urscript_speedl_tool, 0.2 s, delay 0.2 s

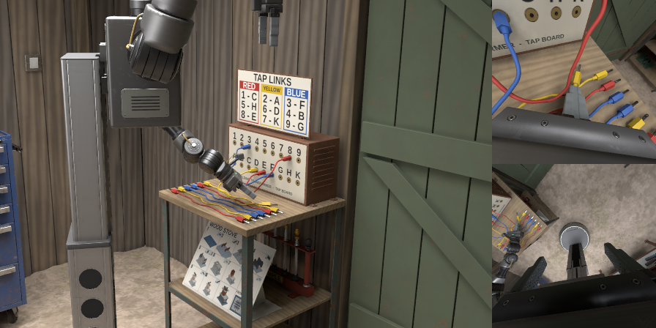R 60 66 1544, 0 100 0, 21 0 -98, 110. L 36 664 2033, 76 64 6, 7 0 -100, 0. Base. Camera 1510, 0 26 97, 100 -2 0

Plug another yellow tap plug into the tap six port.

speedl(in_tool([0.000, 0.000, 0.000, 0.00, 0.00, 0.00]), a=5) # right
rq_move(0) # right
speedl(in_tool([0.001, 0.002, 0.077, -0.02, 0.00, 0.02]), a=5) # left
rq_move(195) # left
set_base([0.000, 0.000, 0.00])
